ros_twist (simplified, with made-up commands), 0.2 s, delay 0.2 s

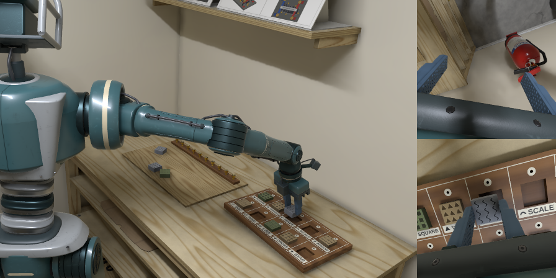R 120 -762 944, 13 -22 -97, -87 -49 0, 37. L 317 156 1372, 0 0 -100, 0 100 0, 110. Base. Camera -1032 -379 1688, 91 -8 -41, -7 -100 5

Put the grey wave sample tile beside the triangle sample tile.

right_twist: {linear: {x: -0.002, y: -0.001, z: -0.002}, angular: {x: 0.00, y: 0.00, z: 0.02}}
right_gripper: {position: 0.020}
left_twist: {linear: {x: 0.000, y: 0.000, z: 0.000}, angular: {x: 0.00, y: 0.00, z: 0.00}}
left_gripper: {position: 0.110}
cmd_vel: {linear: {x: 0.000, y: 0.000}, angular: {z: 0.00}}
